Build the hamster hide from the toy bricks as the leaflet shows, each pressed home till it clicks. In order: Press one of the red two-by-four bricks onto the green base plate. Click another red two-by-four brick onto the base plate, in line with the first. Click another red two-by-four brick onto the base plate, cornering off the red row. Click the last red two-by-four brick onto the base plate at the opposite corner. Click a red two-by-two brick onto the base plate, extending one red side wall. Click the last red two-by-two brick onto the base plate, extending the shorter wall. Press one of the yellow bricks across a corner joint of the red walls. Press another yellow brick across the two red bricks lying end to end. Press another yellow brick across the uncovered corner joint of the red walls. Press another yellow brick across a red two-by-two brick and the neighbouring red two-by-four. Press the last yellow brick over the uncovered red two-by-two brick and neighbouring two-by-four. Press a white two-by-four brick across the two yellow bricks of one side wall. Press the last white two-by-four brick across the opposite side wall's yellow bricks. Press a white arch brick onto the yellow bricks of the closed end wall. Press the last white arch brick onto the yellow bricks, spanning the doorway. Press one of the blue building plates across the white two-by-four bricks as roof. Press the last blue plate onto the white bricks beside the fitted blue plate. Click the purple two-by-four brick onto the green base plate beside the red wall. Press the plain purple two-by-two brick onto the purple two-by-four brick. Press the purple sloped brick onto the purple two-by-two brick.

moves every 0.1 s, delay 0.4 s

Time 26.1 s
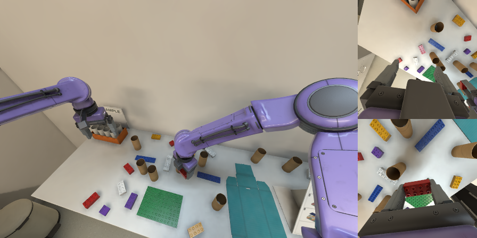C543 R502644314500600501568500426062e568538295 L416608339500600500598500519094e381544264

R451531490500479501500e457537507
R461544493500483501500e463542506
R473552495500488501500e470543505
R482554498500492501500e475541503
R489547499501496501500e483535502
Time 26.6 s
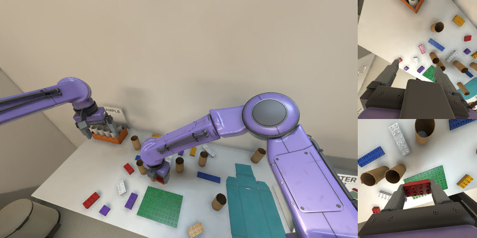C543 R476649309501600500592499460062e548548300 L416608339500600500598500519094e381544264

R494535500501498501500e491528502
R497522501e496517501
Re499509501
hold
R501501500
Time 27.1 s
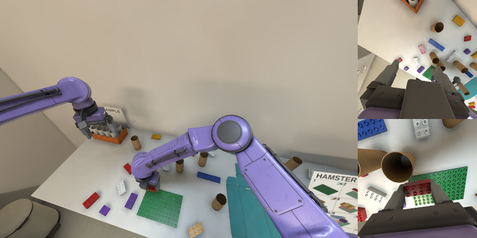C543 R465669306500600500597500475062e535565302 L416608339500600500598500519094e381544264

hold
hold
hold
hold
hold
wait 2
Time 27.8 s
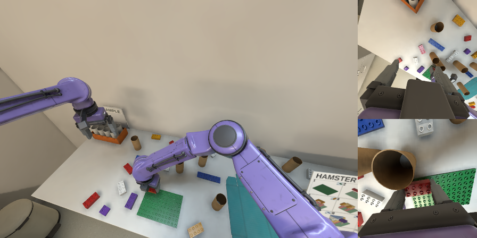C543 R465673307500600500597501475062e533570302 L416608339500600500598500519094e381544264

hold
R501502499
R502505498
R502508498e500507501
R501509499e502511502
R501507500e504513503
R500505500e505512503
R500503500e504508502
R500504500e499504500
R500506500e497503499
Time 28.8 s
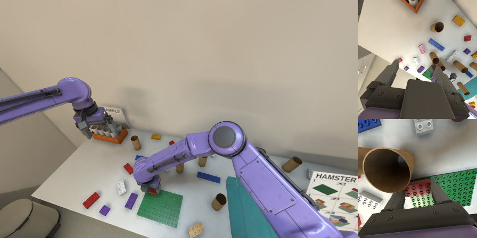C543 R465675306500600500597500475062e534571302 L416608339500600500598500519094e381544264

R500509500e496506499
R500512500e498510500
R500516500e497510499
Re496509499
hold
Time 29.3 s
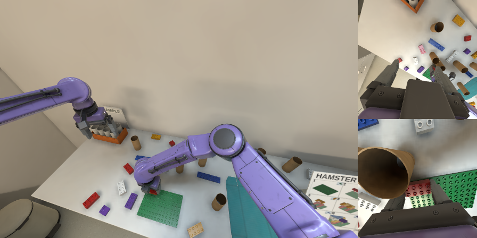C543 R465677306500600500597500475062e534574303 L416608339500600500598500519094e381544264

R500507500
R500502500
R500501500
hold
hold
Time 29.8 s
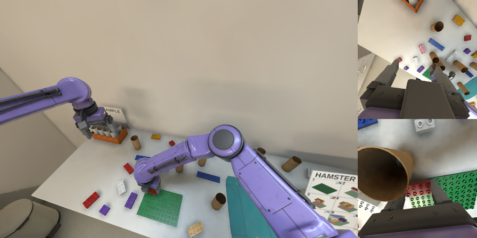C543 R465678307499600501597501475062e533575304 L416608340500600500598500519094e380544265

hold
R501501499500500500521
R501499500
R501494500
R501486500
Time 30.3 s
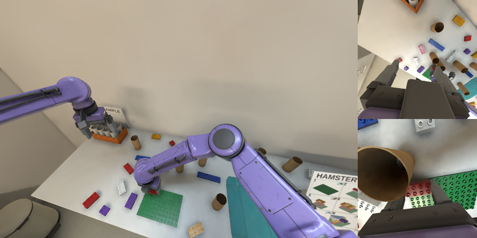C543 R465678306499600501597501475062e534574303 L416608339500600500598500519094e381544264

R504474499500499500500e509483502
R509463499500497500500e516476503
R519455498500494500500e527469504
R530454498500491500500e537467504
R544461496499487499500e547470504
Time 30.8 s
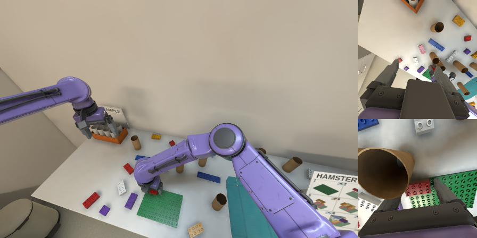C543 R465676306499600501597501475083e535573303 L416608339500600500598500519094e381544263

R555469496499484499500e555473502
R563477494499481499500e563480500
R567482494500480500500
R569485494500479500500
R569487494500479499500
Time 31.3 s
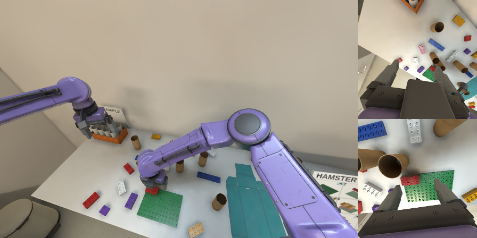C543 R474659306499600501599501484083e547561304 L416608339500600500598500519094e381544264

R565488494499481499500e567495481
R558489495499483499500e560499479
R544492496499487499500e547502482
R530495498500491499500
R515498499500495499500
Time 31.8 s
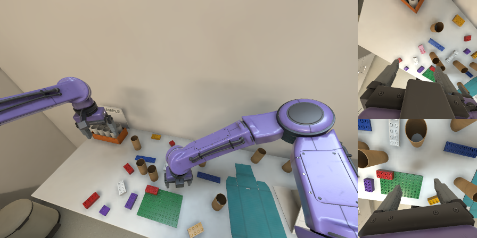C543 R502651303499600501599501513083e575553302 L416608339500600500598500519094e381544264

hold
R502500500
hold
hold
hold
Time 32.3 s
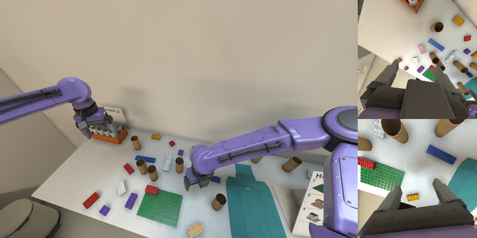C543 R519648302499600500595501531083e593553295 L416608339500600500598500519094e381544264

hold
B496500500
B485500500
B469500500
B453500500
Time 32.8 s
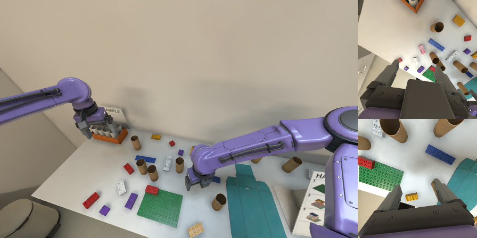C543 R520648302500600500595500531083e594553294 L416608339500600500598500519094e381544264

B444500500
B441500499
B445500499
B455500499
B470500500
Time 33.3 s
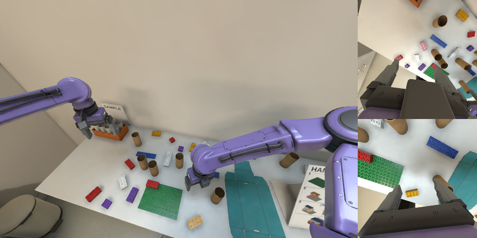C543 R520648301500600499595501531083e594553292 L416609339500600499598500519094e381544261

hold
hold
hold
hold
hold
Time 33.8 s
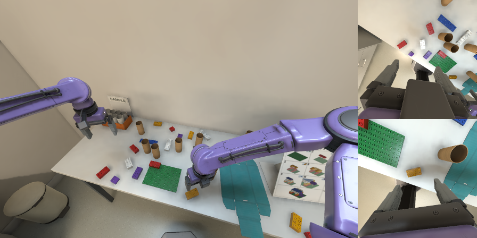C543 R520647302500600501595500531083e594554296 L416608340500600500598500519094e381544265

hold
hold
hold
hold
hold
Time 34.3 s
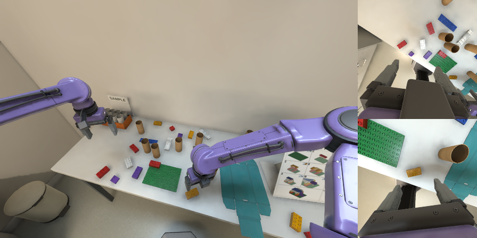C543 R520648301500600500595500531083e594553294 L416608339500600500598500519094e381544263

hold
R501499499500500500468
R504497500500502500500
R510494502500504500500
R521489503500509500500
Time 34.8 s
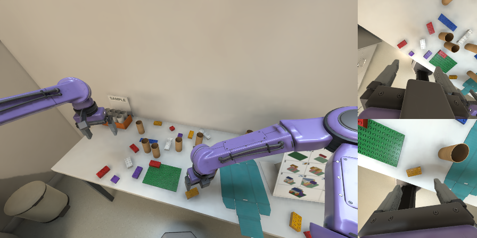C543 R520648301500600500595500531083e594553294 L416608339500600500598500519094e381544263

R534486505500513500500
R548486506500519499500
R559490506500523499500e553506455
R566495504500526499500e556516447
R570500502500527500500
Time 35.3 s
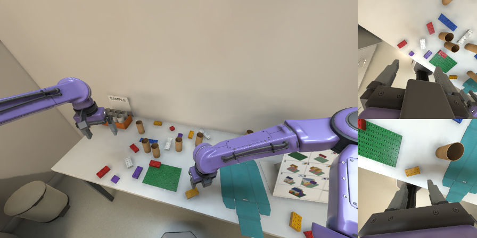C543 R523646302500600500596500527051e597552292 L416608339500600500598500519094e381544263

R571504499500528499500
R572506496500527499500
R571507493500527499500
R570508491500526499500e524589416
R568510488499526499500
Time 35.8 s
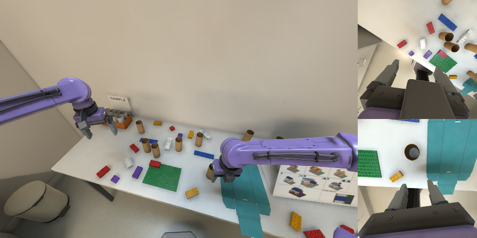C543 R546642304499600501600501495051e618556272 L416608339500600500598500519094e381544264

R569512485499526499500
R570514482499526498500
R569515479499526498500
R569516476499526498500e473534443
R567517473499526498500e472528450
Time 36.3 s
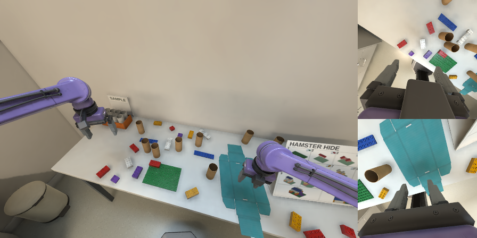C543 R576645301499600501590502457051e632586238 L416608339500600500598500519094e381544264

R566518471499525499500e471524456
R564520469499525499500e475513460
R562520467499525499500e482497464
R560522464499525498500e489482467
R558523462499525498500e494473470
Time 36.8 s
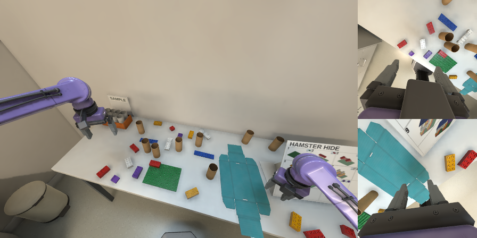C543 R604651293499600501568501427051e622608211 L416608339500600500598500519094e381544264

R555525462500524499500e496471474
R549526465500522499500e498472480
R541525469500519499500e500476487
R529520477500514499500e501481492
R519515485500509499500e502487496
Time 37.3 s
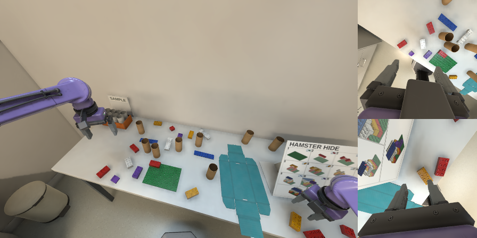C543 R627659280499600500541500409051e615607196 L416608339500600500598500519094e381544264

R509508492e501493498
hold
hold
R500500500
hold
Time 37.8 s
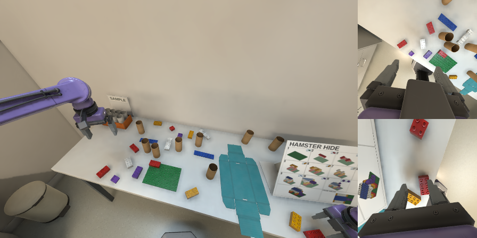C543 R645669267500600500512500401051e614597191 L416608339500600500598500519094e381544264

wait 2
R497500498
R493499496e499491496
R488499492500501500500e498484492
R484499489e498478491
R484500489e497481491
R487500491e497485493
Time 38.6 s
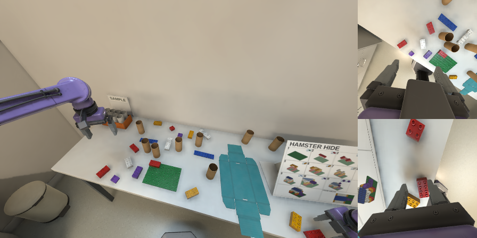C543 R646670265500600500511500401051e614596190 L416608339500600500598500519094e381544264

R493500495e498490495
hold
hold
hold
hold
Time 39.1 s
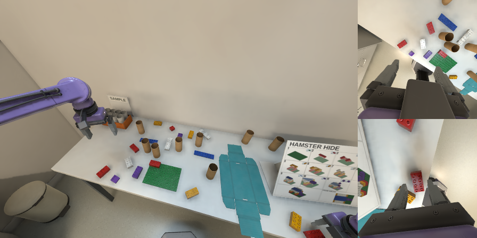C543 R640670262501600500510500401051e614589187 L416608339500600500598500519094e381544264

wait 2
R499505500
R499511501e505497505
R499518501e508494508
R500522501e510494511
R500520500e507499509
R500516500e503503504
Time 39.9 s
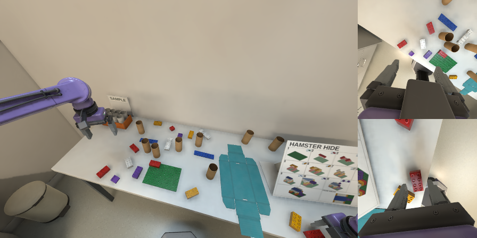C543 R640671261500600500510500401051e613588186 L416608339500600500598500519094e381544264

R500509500e501504502
hold
hold
hold
R500500500500501500469
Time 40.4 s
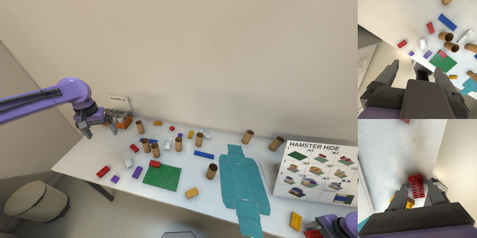C543 R640679261500600500510500401051e616587190 L416608339500600500598500519094e381544264

hold
hold
hold
R500499500
R499494500
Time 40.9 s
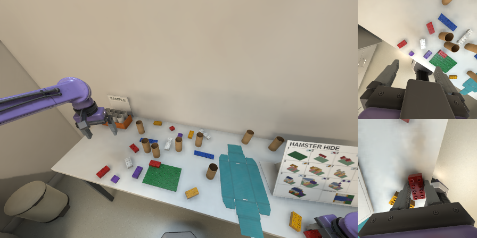C543 R640679261500600500510500400031e616587190 L416608339500600500598500519094e381544264

R498487501
R495474504
R491462508
R485453514500501500500e499486497
R478450520500502500500
R469454528
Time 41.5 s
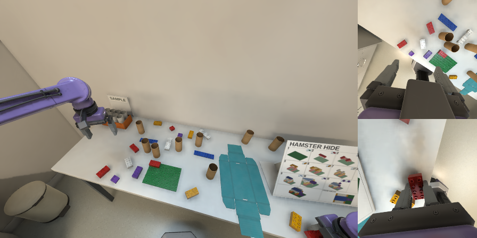C543 R639677262500600500509500400030e616587189 L416608339500600500598500519094e381544264

R462461534500503501500
R457469540500503501500
R455474544500504501500
R453478546500504500500
R451481546500505500500
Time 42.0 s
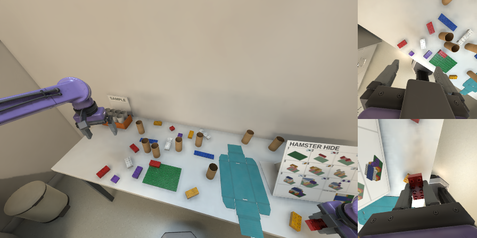C543 R631658269501600500507500400030e616581189 L416608339500600500598500519094e381544264

R449483545500505500500
R447485542500505501500
R444486538500505501500
R442487534500505501500
R439488530500505500500
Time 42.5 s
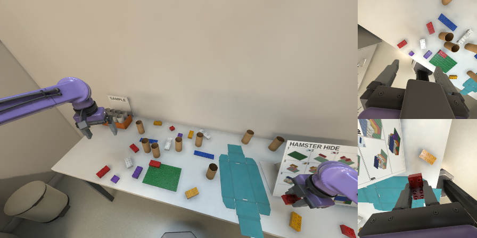C543 R612647288501600500501500400030e626577205 L416608339500600500598500519094e381544264

R438488527501504500500
R436489525501504500500
R436489524501504501500
R436490526500505501500
R438491528500505501500
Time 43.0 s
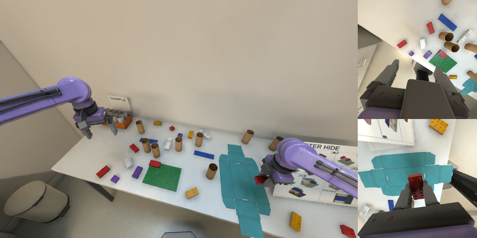C543 R588642304501600499494499400030e633578231 L416608339500600500598500519094e381544264

R438494531500504500500
R439496532500504500500
R438499532e459500562 Le500500501
R438501530501503501500e456502555
R437506527501503501500e454505549
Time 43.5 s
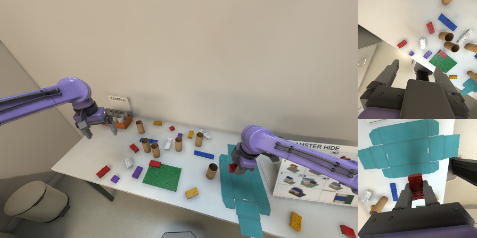C543 R561637315501600500487500401030e628579261 L416608339500600500598500519094e381544264

R438510525501504501500e451504544
R438517522e448509539
R438522519501503501500e446512534
R438526515501502501500e445513529
R439529512501503501500e444515524
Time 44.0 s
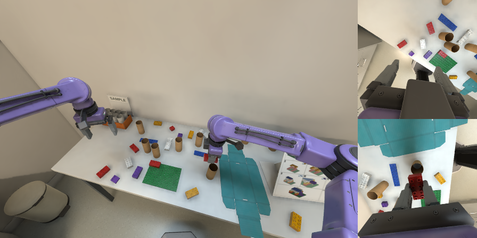C543 R534638328501600499483499401030e611579287 L416608339500600500598500519094e381544264

R439530510e443518519
R439531507501503501500e443519514
R442534505e444521509
R446536503501502500500e446521504
R455538501e452521500
